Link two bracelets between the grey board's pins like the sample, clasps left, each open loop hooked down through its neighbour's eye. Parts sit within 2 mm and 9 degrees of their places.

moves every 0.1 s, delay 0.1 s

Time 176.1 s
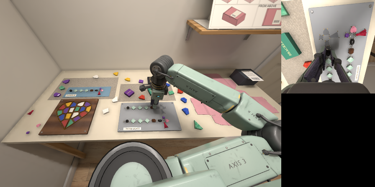C549 R522614330500600500498500400014e585565268 E489549

R510509502
R503507501
hold
R499502500
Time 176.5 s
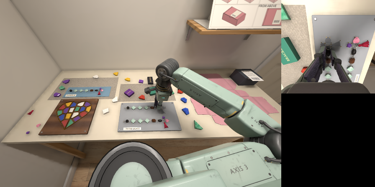C549 R526617331500600500503500400014e586568264 E489549

hold
R500500500
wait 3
R500501500500498500500
R500501500500496499500
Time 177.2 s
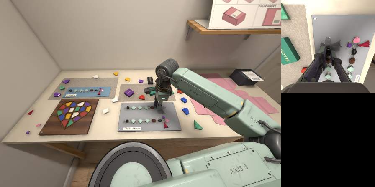C549 R526618331500600500503500400014e586568264 E489549

R500503500500496499500
R500503500
R500503500
R500503500
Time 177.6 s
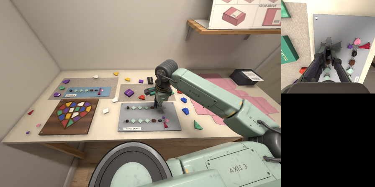C549 R526618331501600500507500400014e586568264 E489549

hold
hold
hold
R500500500500500500537
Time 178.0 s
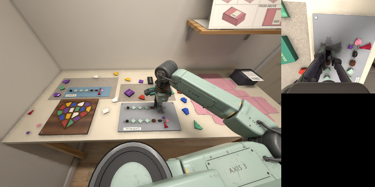C549 R526619331501600500507500400014e586569264 E489549

hold
hold
hold
hold
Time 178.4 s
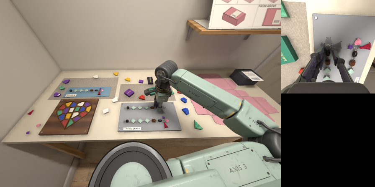C549 R526619331501600500507500400031e587569264 E489549

hold
hold
hold
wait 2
R500497500
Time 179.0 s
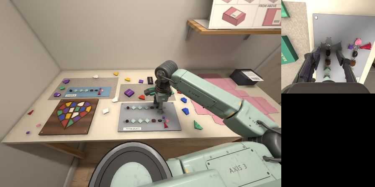C549 R526619331501600500507500400051e586569264 E489549

R500493500
R499489500
R497487500500501500500
R488487499500503500500
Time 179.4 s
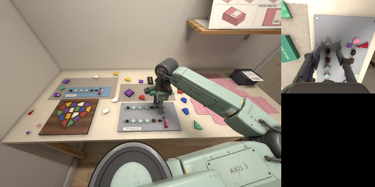C549 R526616331501600500507500400051e586567265 E489549

R476489498500506501500
R461493499500509500500
R450497498500512500500
R441499498500514500500
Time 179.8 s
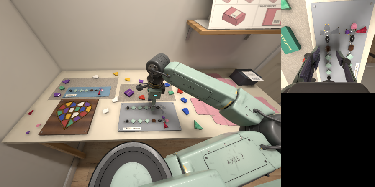C549 R514612330501600500497500400051e584563271 E489549

R440500497500515501500
R438500497500516501500
R438500497500516501500
R438500498500516501500
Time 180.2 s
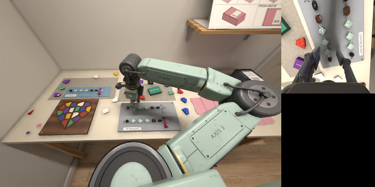C549 R489612329501600500476500403051e574554291 E489549

R438500498500516501500
R439500498500515501500e453491545
R439500498500515501500e449504546
R439500497500515501500e447502540
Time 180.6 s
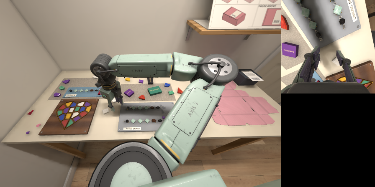C549 R463612327501600500455500411051e555547311 E489549

R439500497501515501500e445494532
R439499498501515501500e443504531
R439500498500516501500e441510528
R438501498500516501500e440504521
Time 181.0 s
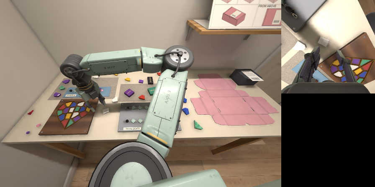C549 R438612326501600500437500423051e531547326 E489549

R438500497501515501500e439496513
R438499497501515501500e438495508
R438500498500516501500e439497504
R439500499500516501500e440499500
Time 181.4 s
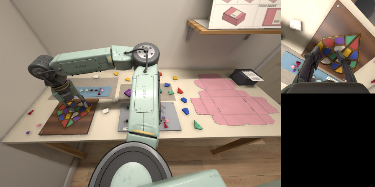C549 R412612324501600500421500439051e505548332 E489549

R438499498501516501500e440501496
R439499498501515501500
R439500499501515501500
R439500499501515501500
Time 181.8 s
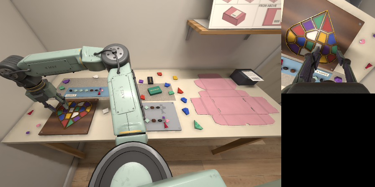C549 R386612323501600499409500458051e479548330 E489549

R439500499501515501500
R438500499501516501500
R440501499501515501500
R445503499501514501500
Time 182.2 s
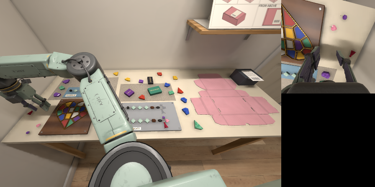C549 R361612321501600499402501479051e454551321 E489549

R453506500501512501500
R466509500501509501500
R478510501501505501500
R490509503
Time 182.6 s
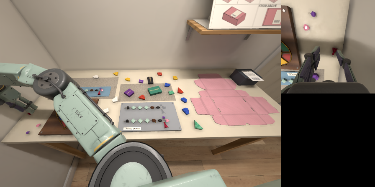C549 R344615320501600499400501494051e433558307 E489549

R497507503
hold
hold
hold
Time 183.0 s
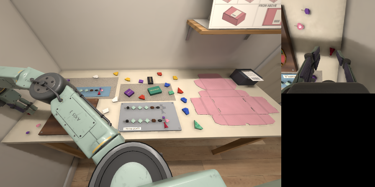C549 R342617320500600500400500495051e431560304 E489549

R500500500
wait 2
R500502500500501500500
R499504500
R499508500500501501500
R498509499499501501500
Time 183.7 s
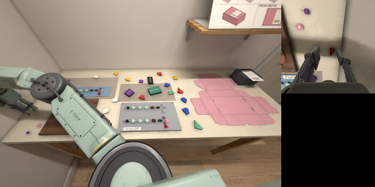C549 R342618320500600500400500496051e431560305 E489549

R499509499
R499508499
R500507500
hold
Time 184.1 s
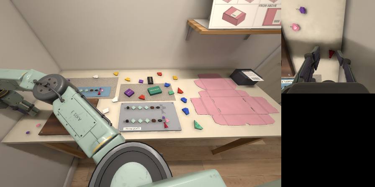C549 R341621320499600499400499497051e431562305 E489549

hold
R500500500
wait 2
R500500500500500500462
hold
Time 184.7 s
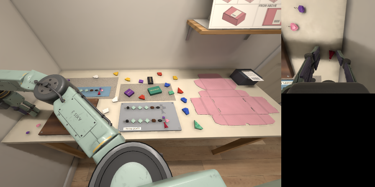C549 R341622320499600499400499497051e431562305 E489549

hold
hold
hold
hold
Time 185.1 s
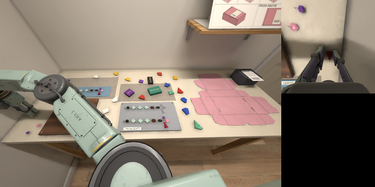C549 R341622320499600499400499497023e431562305 E489549

hold
hold
hold
hold
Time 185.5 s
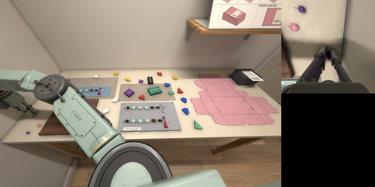C549 R341622320499600499400499497014e431562305 E489549

R500500500500500500537
hold
hold
hold
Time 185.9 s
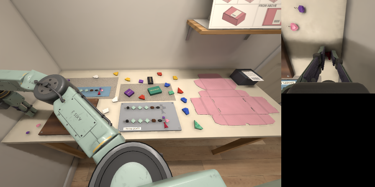C549 R341622320499600499400499497022e431562305 E489549

hold
hold
hold
hold
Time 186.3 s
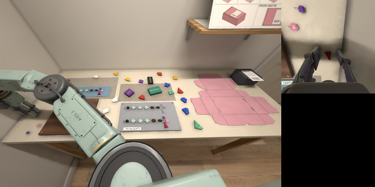C549 R341622320499600499400499497051e431562305 E489549

hold
R500497500
R500494500
R500491500
R500489500
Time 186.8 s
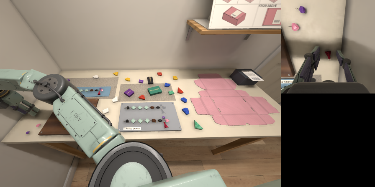C549 R341621320499600499400499497051e431562305 E489549

R500489500
R500492500
R500496500
hold
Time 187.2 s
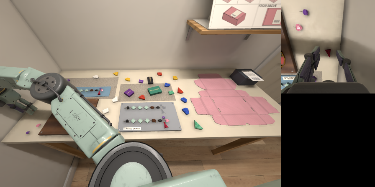C549 R341617320499600499400499497051e431560305 E489549

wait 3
R500498500500500500476
R500495500
R501491500500499500500
R502490498500496500500
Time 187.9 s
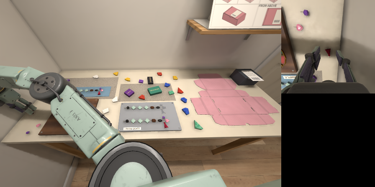C549 R341616320499600499400499497046e431560304 E489549

R505491495500488500500
R509492492501479499500
R513495490501471499500
R515497486500464500500
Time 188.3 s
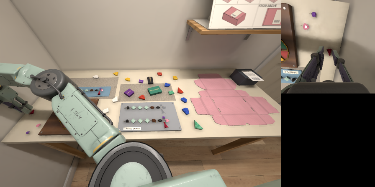C549 R343612318500600500402500481027e433557306 E489549

R517500485499460500500
R518500484499458500500
R517500485500459499500
R517500485500460499500
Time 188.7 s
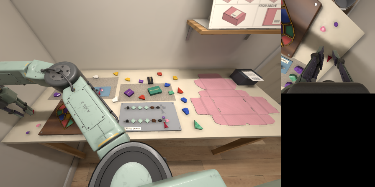C549 R350612312499600500427500432027e441555313 E489549

R517500484500460499500
R517501485500460500500
R515503486499463500500
R513507489499469499500
